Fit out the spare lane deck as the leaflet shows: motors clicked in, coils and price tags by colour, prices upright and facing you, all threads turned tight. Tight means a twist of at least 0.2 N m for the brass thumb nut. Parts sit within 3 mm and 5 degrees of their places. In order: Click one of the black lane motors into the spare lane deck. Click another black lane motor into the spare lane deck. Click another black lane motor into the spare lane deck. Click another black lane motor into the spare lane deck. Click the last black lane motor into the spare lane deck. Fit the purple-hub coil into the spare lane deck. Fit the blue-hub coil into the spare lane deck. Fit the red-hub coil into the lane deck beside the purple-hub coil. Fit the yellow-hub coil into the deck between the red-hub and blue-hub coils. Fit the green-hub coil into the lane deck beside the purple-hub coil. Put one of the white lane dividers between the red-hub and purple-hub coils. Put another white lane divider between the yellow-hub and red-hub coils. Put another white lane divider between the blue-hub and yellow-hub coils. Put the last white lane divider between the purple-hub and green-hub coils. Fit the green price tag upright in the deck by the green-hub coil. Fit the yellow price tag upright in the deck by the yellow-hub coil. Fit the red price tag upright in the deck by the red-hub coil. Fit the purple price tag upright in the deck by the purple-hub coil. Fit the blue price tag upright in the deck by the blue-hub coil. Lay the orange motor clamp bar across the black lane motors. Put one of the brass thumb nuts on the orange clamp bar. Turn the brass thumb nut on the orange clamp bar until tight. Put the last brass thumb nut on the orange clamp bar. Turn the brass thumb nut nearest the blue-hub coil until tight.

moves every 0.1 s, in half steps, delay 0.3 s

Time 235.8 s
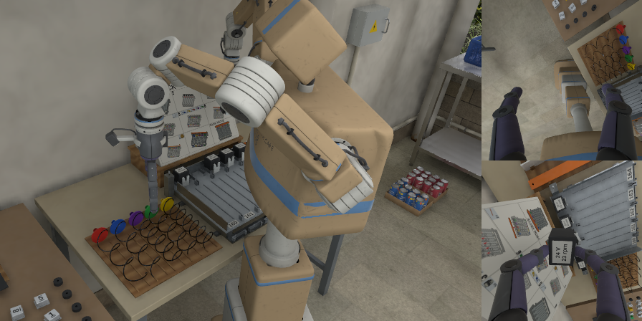C533 R502690655500600500531500405036t500474646i500526646e526577623 L459649451500600500477500597126t500575646i500426647e507575422

hold
hold
R489514486500496500500
R478534472500490500500
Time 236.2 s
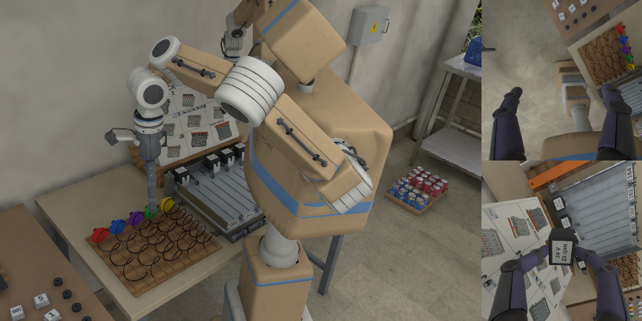C533 R502690655500600500531500405036t500474646i500526646e525577623 L459649452500600500477500597126t500575646i500426647e507575422

R463560455500482500500
R453576445500476500500
R445588436500474500500
R446588433501474502500
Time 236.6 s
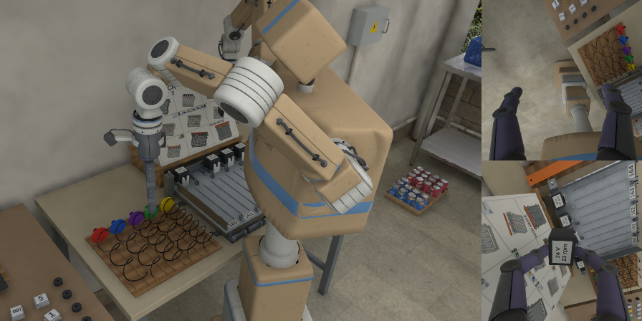C533 R497697651500600500538500407036t500474646i500526646e522581626 L459649451500600500477500597126t500575646i500426647e507575422

R447588432501474502500
R451586434501476502500
R454588434500476500500
R459582441500478500500
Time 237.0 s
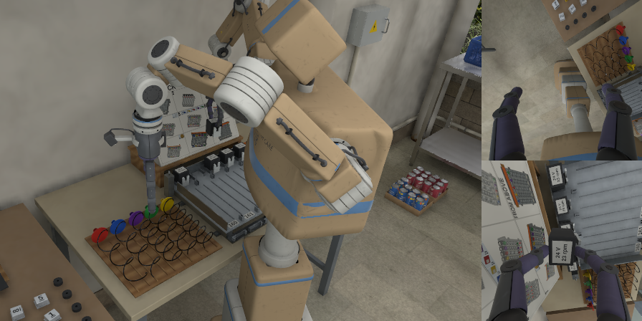C533 R487714639501600500552500415036t500474646i500526646e511596633 L458649451500600500477500597126t500575646i500426647e507575422

R470570455500484503500
R485552474500490503500
R496528488
hold
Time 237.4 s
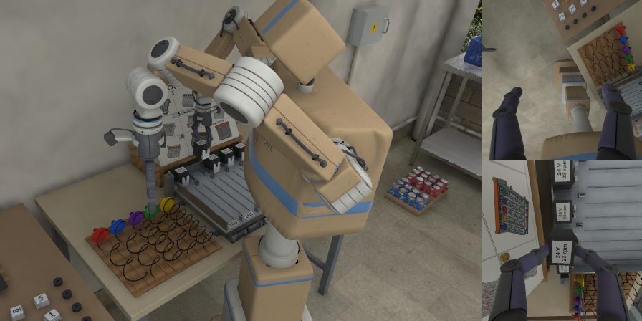C533 R477732627501600500565499424036t500474646i500526646e506618638 L459649451500600500477500597126t500575646i500426647e507575422

hold
hold
R503498498t500524491i500466485
R503504498500498497500t500535483i500452472
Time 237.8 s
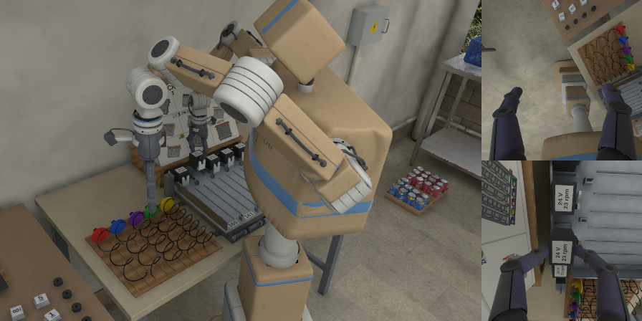C533 R475738625500600500568500426036t500474646i500526646e505623638 L459649451500600500477500597126t500575646i500426647e507575422

R504510499t500537481i500450469
R504514499t500537481i500449469
R503524500
R501532502
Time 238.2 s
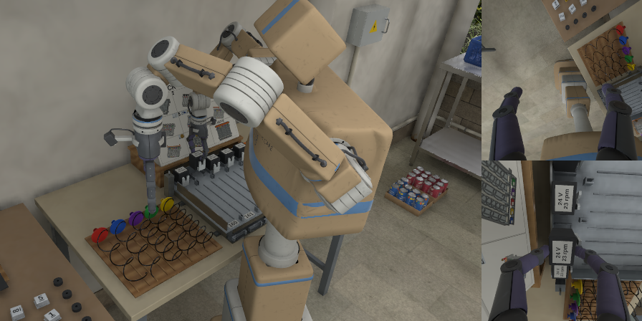C533 R475739625501600500568499427035t500475645i500526646e505625638 L459649451500600500477500597126t500575646i500426647e507575422

R503532500
R502526499
R503522498
R503516498
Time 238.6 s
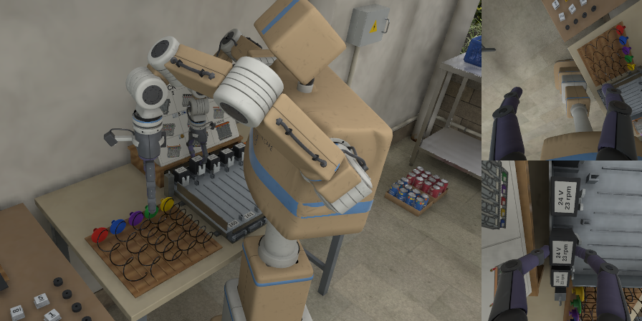C533 R475746625502600500568499427035t500475645i500526646e506632638 L459649451500600500477500597126t500575646i500426647e507575422

R503512498
R502510499
R504520499
R504526499
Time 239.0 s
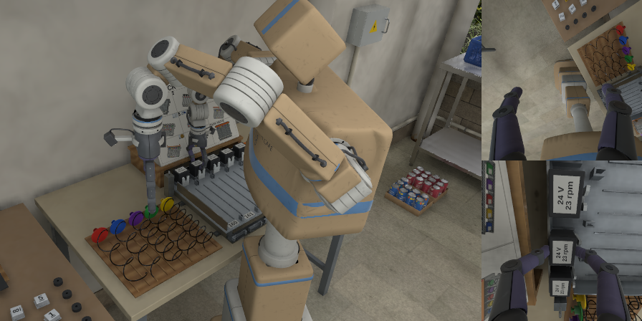C533 R475750625501600500568499427035t500475645i500526646e506636637 L459649451500600500477500597126t500575646i500426647e507575422

hold
R504516499
R504502499
R504492499
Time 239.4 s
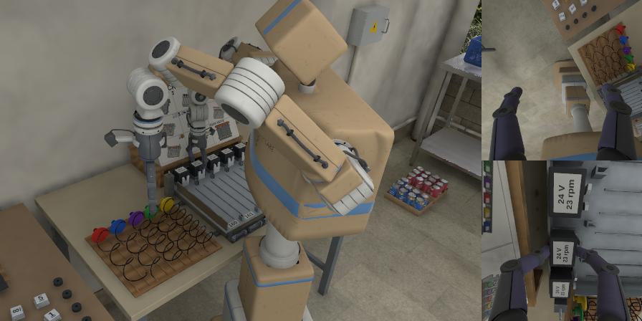C533 R475751625501600500568499427035t500476644i500527645e506637637 L459649451500600500477500597126t500575646i500426647e507575423

R504490499
R504490499501500502500
hold
hold
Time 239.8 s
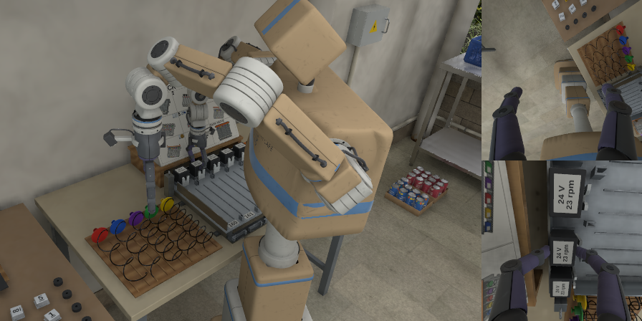C533 R475750625502600499568498427035t500476644i500527646e506636637 L458649452500600500477501597126t500575646i500426647e507575423

R504496499t500528488i500458480
R504494499t500510497i500484496
R503476498t500499500i500501500
R502458496t500497500i500503500
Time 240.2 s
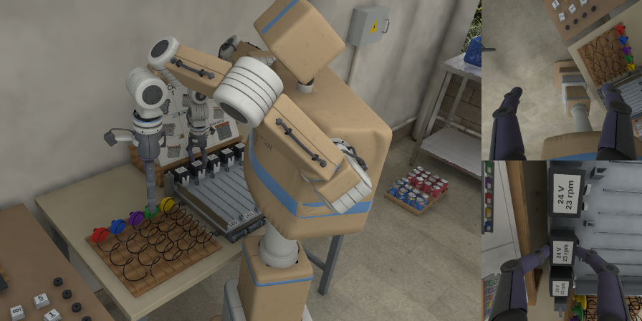C533 R475750625501600500568499427035t500475645i500527646e506636637 L459649451500600500477500597126t500575646i500426647e507575422

R494446489500494500500t500496500i500505500
R489448483500488500500t500495500i500504500
R490468487t500495500
R496488495500496500500t500497501i500502500
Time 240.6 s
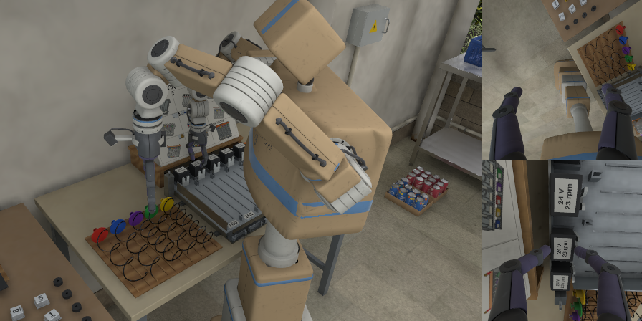C533 R475744624501600500569499428041t500472645i500529646e506630638 L459649451500600500477500597126t500575646i500426647e507575422

Rt500498501
R503498498
R499496493498498501500t500505500i500495500
R478490469498480501500t500505500i500495500
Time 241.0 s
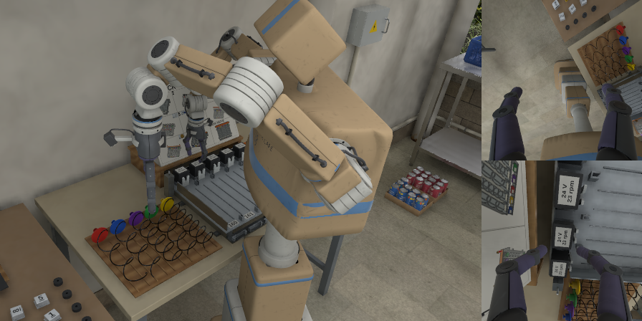C533 R473740623501600500572499431049t500467646i500532646e505628638 L459649451500600500477500597126t500575646i500426647e507575422

R454484444498460501500t500505500
R439482428500448500500t500503499i500495499
R433484423500444500500t500513497i500482495
R436488421500446500500t500504499i500494499e446580456
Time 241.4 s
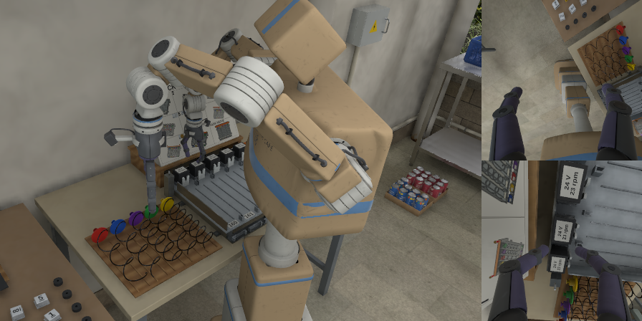C533 R469739617501600499581499441040t500472646i500528646e505633637 L459649451500600500477500597126t500575646i500426647e507575422

R439492421501446502500t500511497i500485496e432556449
R439504418501444502500t500493502i500508503e425540442
R442514416501444502500e421526437
R444520414501446502500e423520433
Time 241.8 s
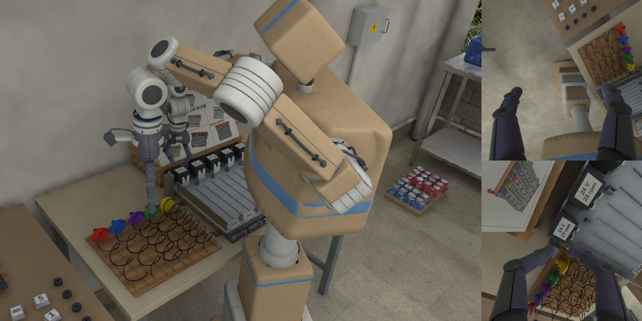C533 R455737602501600499597499477021t500480644i500518644e495648630 L459649451500600500477500597126t500575646i500426647e507575422

R444520414501448502500e424510427
R448522414500448500500i500502500e427502422
R450520412498448501500e432502416
R452520411500448503500e442506411
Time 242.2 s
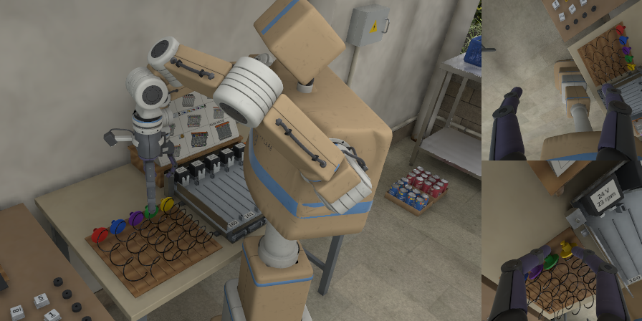C533 R442741585501600500599499516035t500473646i500525647e479653616 L459649451500600500477500597126t500575646i500426647e507575422

R453522413500448503500e449510405
R459522421501454502500e462516405
R467524432501460502500e472514411
R480528455500474503500
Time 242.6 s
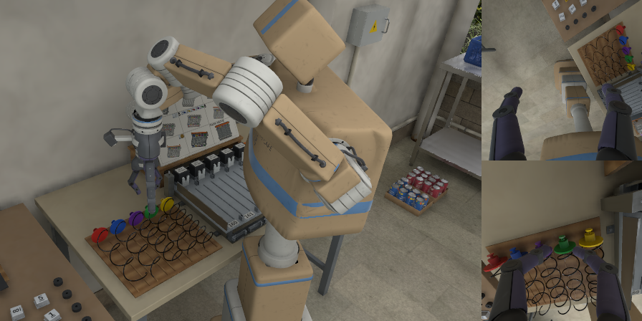C533 R431746567501600500586500551036t500473646i500526646e467653599 L459649451500600500477500597126t500575646i500426647e507575422

R492530476498486501500
R501522492
hold
R503498500501500502500
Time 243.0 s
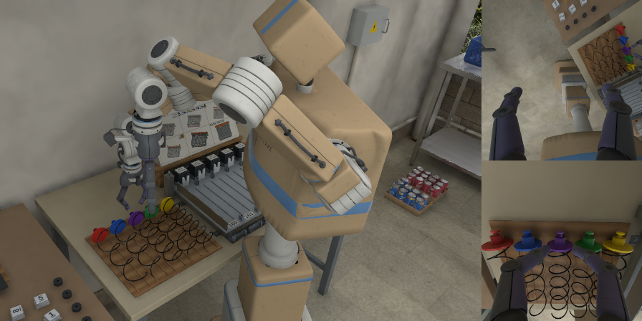C533 R426753557501600500574500568036t500473646i500526646e463656585 L459649451500600500477500597126t500575646i500426647e507575422

hold
hold
hold
hold
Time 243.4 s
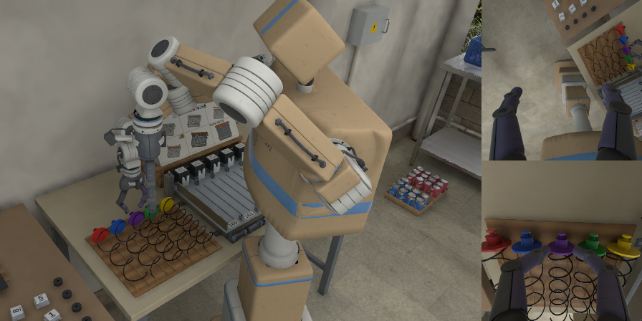C533 R425754556500600500573500568036t500473646i500526646e463657584 L459649451500600500477500597126t500575646i500426647e507575422

R506494498
hold
R507496499
hold
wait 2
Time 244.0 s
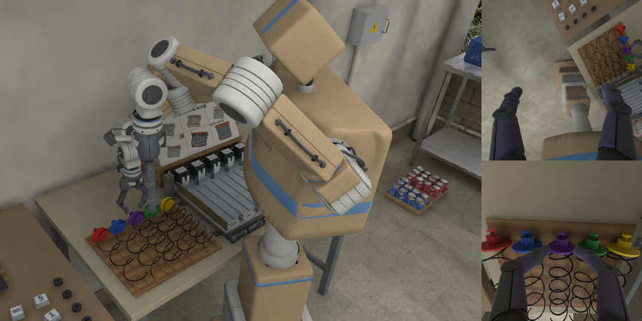C533 R426754556500600500573500568036t500473646i500526646e463657584 L459649451500600500477500597126t500575646i500426647e507575422

R502512499
R502526499
R502532499
R503528500
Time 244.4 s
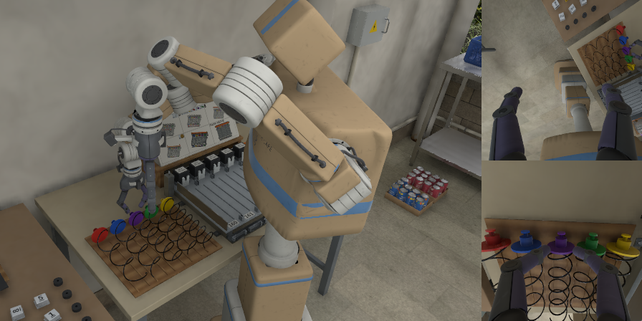C533 R426755557500600500573500568036t500473646i500526646e463658584 L459649451500600500477500597126t500575646i500426647e507575422

R504522499
R504514499
R504506499
hold
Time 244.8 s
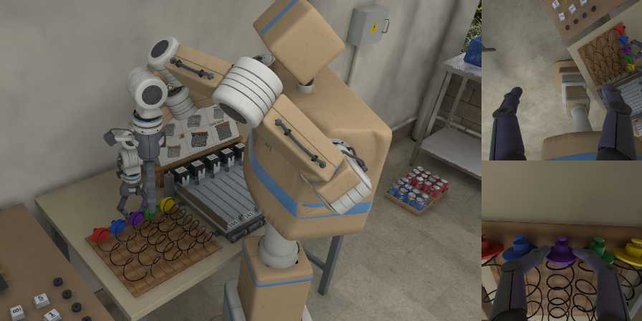C533 R425762557500600500573500568036t500473646i500526646e464661579 L459649451500600500477500597126t500575646i500426647e507575422

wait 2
R504498499t500505500i500495500
hold
Rt500505500
R504496499t500505500i500495500
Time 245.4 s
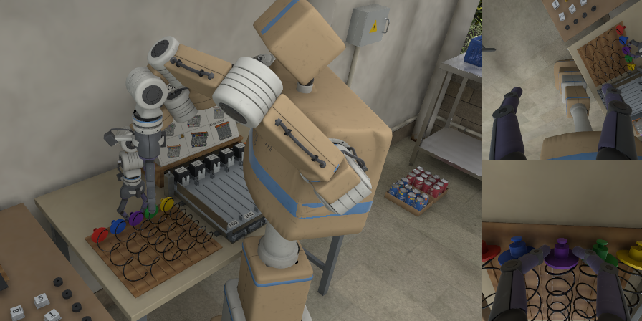C533 R425763557500600500573500568036t500473646i500526646e464661578 L459649451500600500477500597126t500575646i500426647e507575422

Rt500505500i500495500
Rt500505500i500495500
Rt500501500i500499500
Rt500514494i500479491
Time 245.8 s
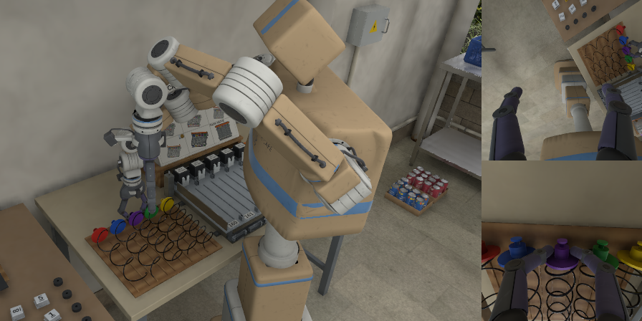C533 R425764557500600500573500568022t500481646i500519647e464662577 L459649451500600500477500597126t500575646i500426647e507575422

Rt500527486i500461478
R504492499t500536478i500451464
R504476499t500534479i500453466
R504452499t500535479i500452465
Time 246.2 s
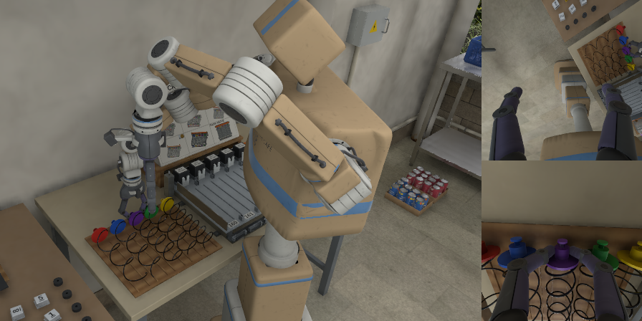C533 R425764557500600500573500568018t500483645i500517646e464662577 L459649451500600500477500597126t500575646i500426647e507575422

R504424499t500534479
R504402499
R507398502
R511410511
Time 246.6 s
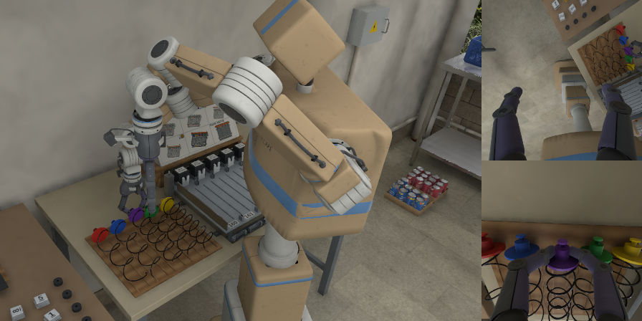C533 R425755557500600500573500568017t500484645i500517646e463658584 L459649451500600500477500597126t500575646i500426647e507575422

R527436532
R542456558499500498500
R561476582
R571480599
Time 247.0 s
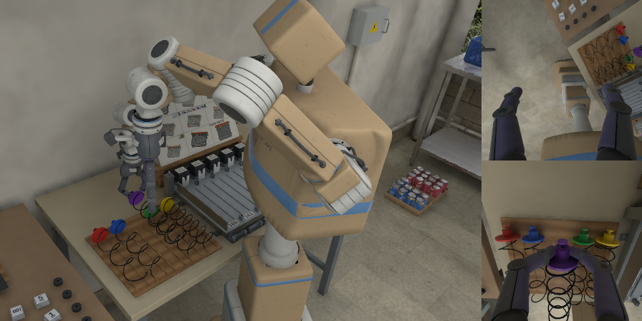C533 R427738560499600500573500568017t500484645i500517646e463650594 L459649451500600500477500597126t500575646i500426647e507575422

R578482604498500497500
R579482603
R584484602
R584486599
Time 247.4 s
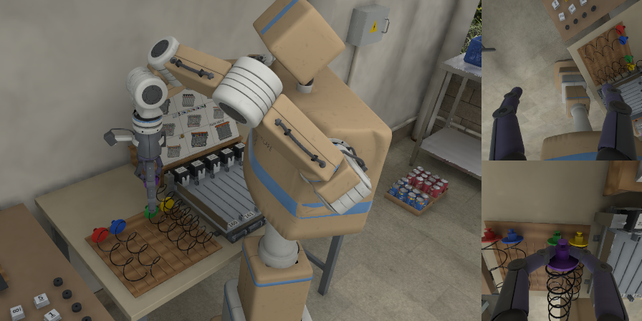C533 R441734579500600499573501568017t500484645i500517646e475646615 L459649452500600500477500597126t500575646i500426647e507575422

R589492598
R590496597498500497500
R592496593
R598496591
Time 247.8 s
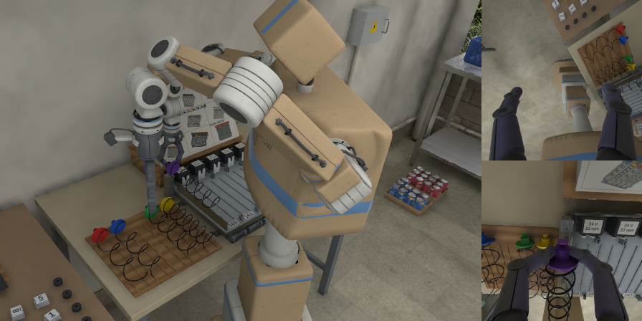C533 R458732600500600499573501568017t500484645i500517646e493637632 L459649451500600500477500597126t500575646i500426647e507575422

R602498586499500498500
R602498583e573442517
R605502581499500498500
R604508576499500498500
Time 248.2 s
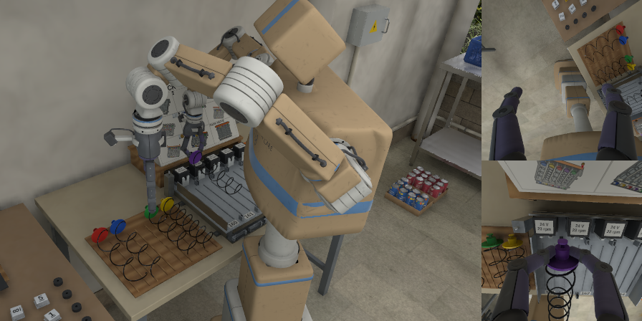C533 R477733618502600498573500568017t500484645i500517646e510624639 L459649451500600500477500597126t500575646i500426647e507575422

R606512575
R603514572499500498500
R586520555
R563526540
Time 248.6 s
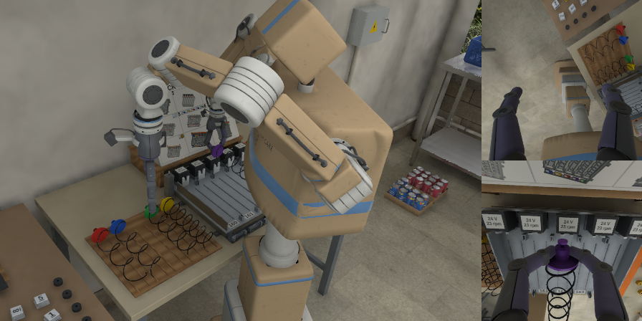C533 R498735635503600497573500568017t500484645i500517646e521614640 L459649451500600500477500597126t500575646i500426647e507575422

R537536522
R517538509
R504526499
R503508498
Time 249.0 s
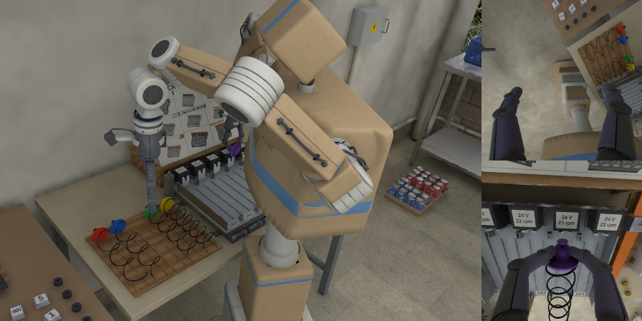C533 R512741644503600496573500568017t500484645i500517646e522615640 L459649451500600500477500597126t500575646i500426647e507575422

hold
hold
hold
hold
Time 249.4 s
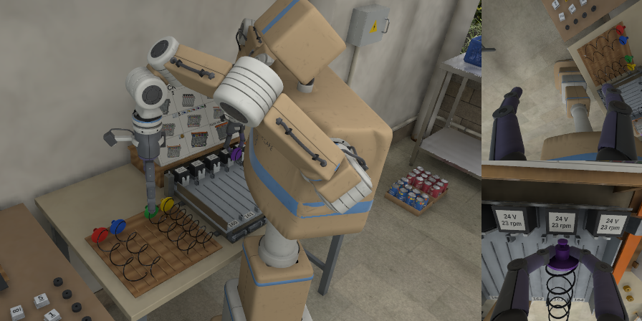C533 R512745644503600497573500568017t500484645i500517646e519618640 L459649451500600500477500597126t500575646i500426647e507575422

hold
R499498498
hold
hold
hold
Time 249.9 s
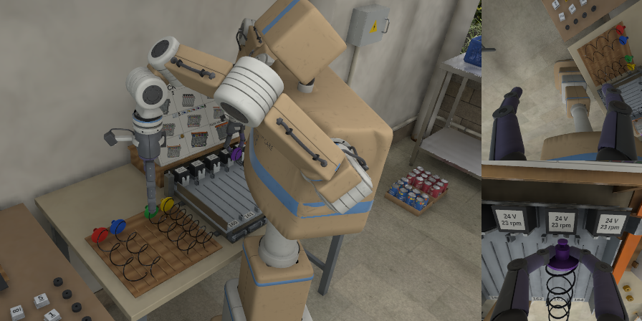C533 R512745644503600497573500568017t500484645i500517646e519618640 L459649451500600500477500597126t500575646i500426647e507575422

R502500496498500497500
R501504494494498495500
R501512494
R502516499499500498500
R504518499t500533481i500452464
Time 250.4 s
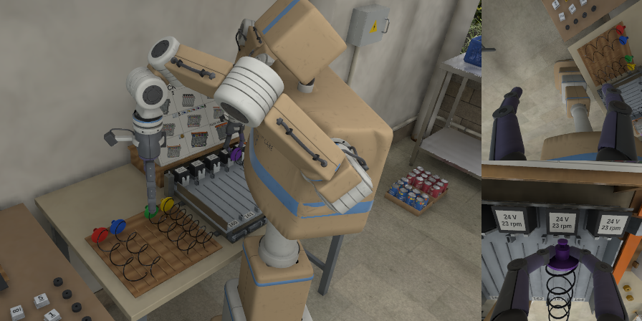C533 R512745644505600495573500568017t500484645i500517646e518620640 L459649451500600500477500597126t500575646i500426647e507575422

R502516499
R501508502
R498502504
R500504503
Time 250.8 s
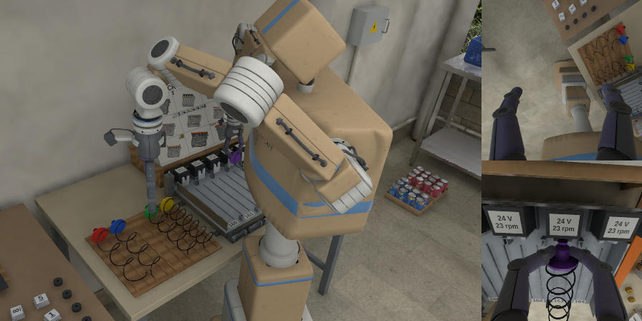C533 R511750643505600494573500568017t500484645i500517646e516623640 L459649451500600500477500597126t500575646i500426647e507575422

R502510499
R503516498
R503516498
R503514498
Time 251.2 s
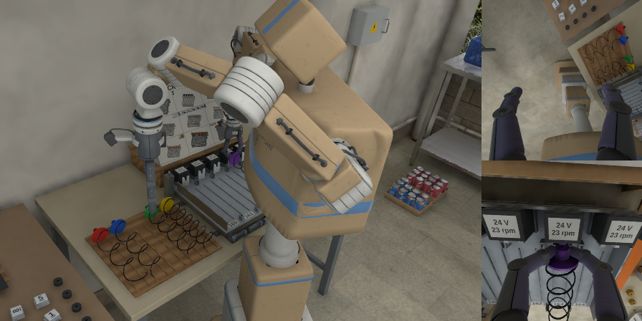C533 R511751644505600494573500568017t500484645i500517646e514625640 L459649451500600500477500597126t500575646i500426647e507575422

R503510498
hold
hold
hold
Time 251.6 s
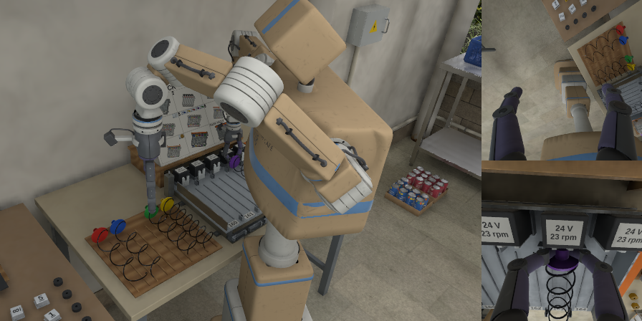C533 R511755644506600494573500568017t500484645i500517646e512629640 L459649451500600500477500597126t500575646i500426647e507575422

Rt500518492i500471486
R502496499t500500499i500499500
Rt500498500i500502500
R502494499t500496500i500504500
R502478499t500493500i500507499
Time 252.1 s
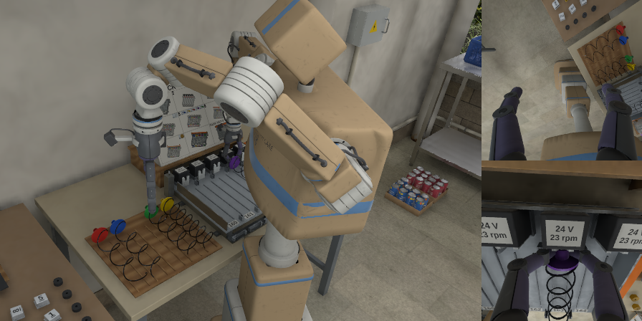C533 R511755644505600494573500568018t500483645i500517646e512629639 L459649451500600500477500597126t500575646i500426647e507575422

R502454499t500492501i500507500
R502424499501500502500t500495501i500505500e550436506
R503402498
R505388496504500505500
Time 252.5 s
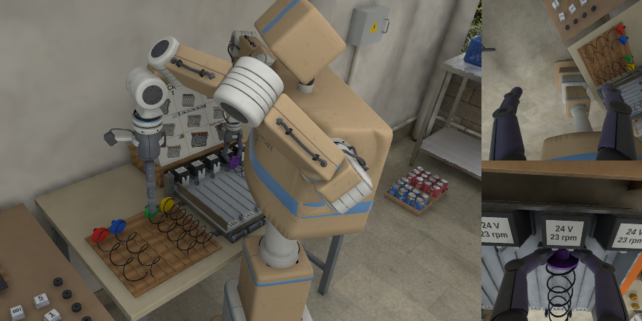C533 R511751644506600494573500568032t500476645i500524646e515625640 L459649451500600500477500597126t500575646i500426647e507575422

R506384498508500507500
R503404498508500507500
R503432498504500505500e538450483
R502464499e521478491
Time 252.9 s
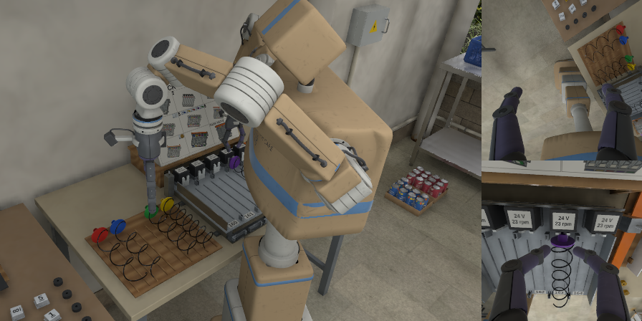C533 R511733644503600497573500568036t500474646i500526646e528607639 L459649451500600500477500597126t500575646i500426647e507575422

hold
R502496499500500500500
hold
hold
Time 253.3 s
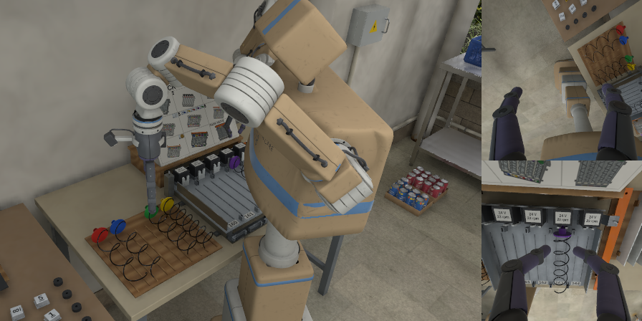C533 R511721644500600500573500568036t500474646i500526646e534600636 L459649451500600500477500597126t500575646i500426647e507575423

hold
hold
R504498499
hold
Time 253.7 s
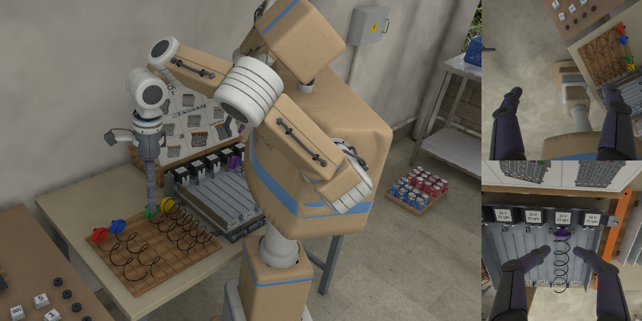C533 R511721644500600500573500568036t500474646i500526646e534600636 L459649451500600500477500597126t500575646i500426647e507575422

hold
hold
B500500503
B500500513
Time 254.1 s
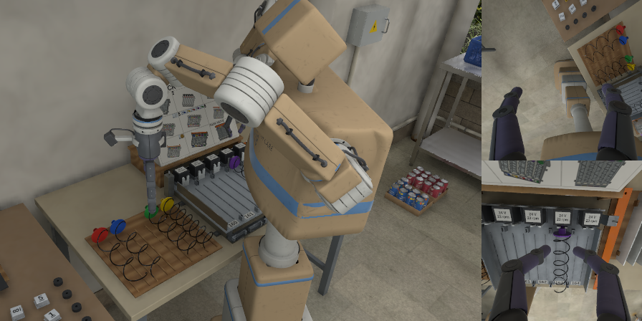C533 R511721644500600500573500568036t500474646i500526646e534600636 L459649451500600500477500597126t500575646i500426647e507575422

B500500528
B500499544
B500499556
B501499565
B501499572
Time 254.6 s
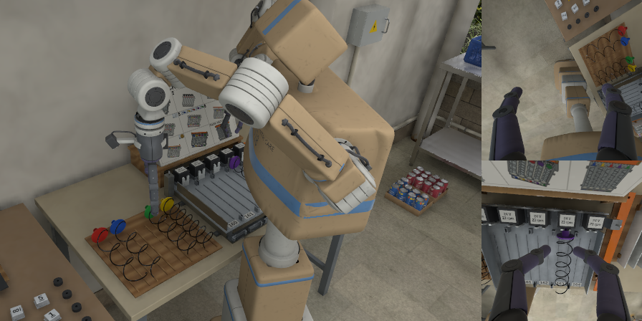C533 R504721642500600500569500572036t500474646i500526646e524600635 L462649447500600500472500596126t500575646i500426647e512575420

B500499576
B500499576
B500499574
B500500568
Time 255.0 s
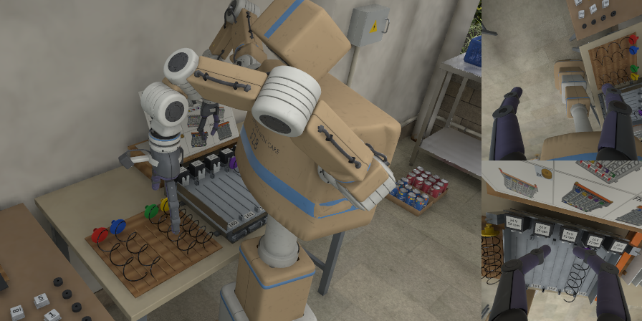C533 R474721629500600500552500585036t500474646i500526646e498600628 L475649430500600500452500588126t500575646i500426647e529575415

B500500558
B500499545
B500499531
B500500516
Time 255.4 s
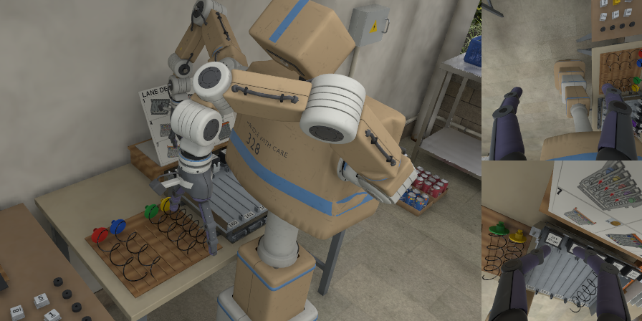C533 R452721615500600500536500593036t500474646i500526646e474600616 L489649418500600500437500578126t500575646i500426647e546575413

hold
hold
R490506477500506500500 B500500500
R473518452500512500500
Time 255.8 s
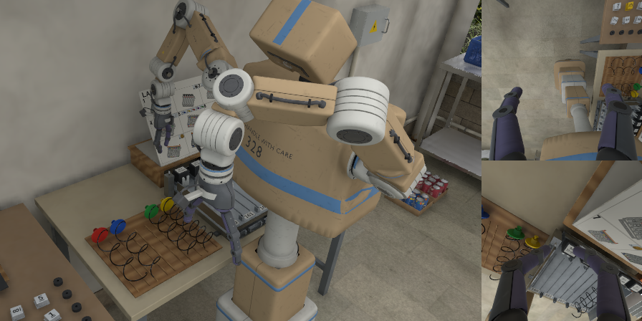C533 R444721607500600500529500596036t500474646i500526646e467600612 L495649414500600500431500573126t500575646i500426647e551575413

R455532426500518500500
R444542404500524500500
R441546394501526502500
R442548388501528502500
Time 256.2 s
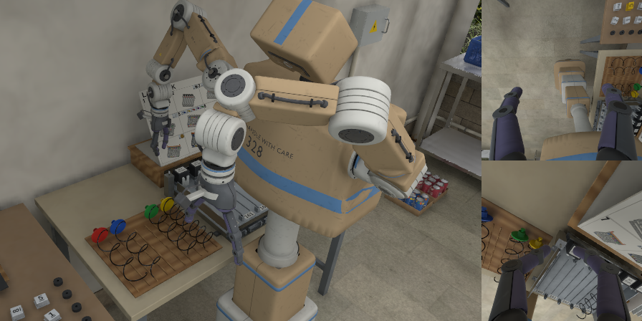C533 R440724601501600500534500594036t500474646i500526646e461605610 L495649414500600500431500573126t500575646i500426647e551575413

R446546388501528502500
R452544388500526500500
R455546386500526500500
R458546386501526502500
